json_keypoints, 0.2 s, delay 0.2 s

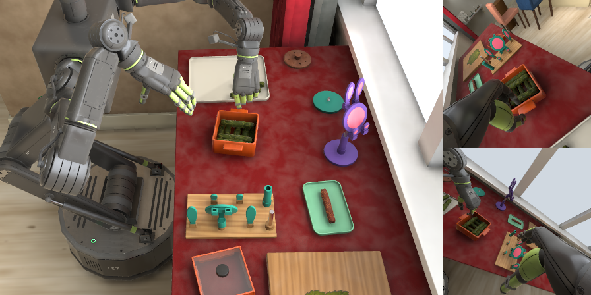R 299 -292 320, -1 0 -100, 100 -7 -1, 96, tips 15 -12 123, 21 106 124, 4 106 125, -13 107 122, -28 104 102. L 477 -49 96, 1 14 -99, 7 99 14, 13, tips 15 -27 124, 15 -66 125, 7 -44 67, -9 -41 60, -21 -39 55. Base. Camera 467 -1131 1142, -3 65 -76, 100 4 0
{"right": {"points": [300.1, -291.9, 440.1, 241.4, -287.5, 320.5, 357.1, -295.5, 319.7], "thumb": [14.9, -12.0, 123.1], "index": [21.1, 105.6, 124.2], "middle": [3.9, 106.3, 125.3], "ring": [-12.6, 106.7, 121.6], "little": [-28.2, 104.4, 102.2]}, "left": {"points": [475.4, -66.6, 215.2, 478.3, -33.2, 98.8, 476.1, -65.5, 94.1], "thumb": [14.8, -27.4, 124.4], "index": [15.1, -66.2, 125.2], "middle": [6.7, -44.0, 66.8], "ring": [-9.4, -40.7, 60.5], "little": [-21.3, -38.7, 54.9]}, "base": [0.0, 0.0, 0.000]}

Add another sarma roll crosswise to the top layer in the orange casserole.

{"right": {"points": [300.1, -292.3, 440.5, 241.5, -288.1, 320.8, 357.2, -296.1, 320.1]}, "left": {"points": [494.3, 57.0, 194.7, 494.2, 78.7, 75.5, 494.2, 45.4, 74.1], "thumb": [14.9, -27.1, 124.4], "index": [14.8, -67.2, 125.2], "middle": [6.7, -43.1, 70.8], "ring": [-9.4, -40.1, 64.9], "little": [-21.7, -39.3, 58.4]}, "base": [0.1, 0.2, 0.000]}
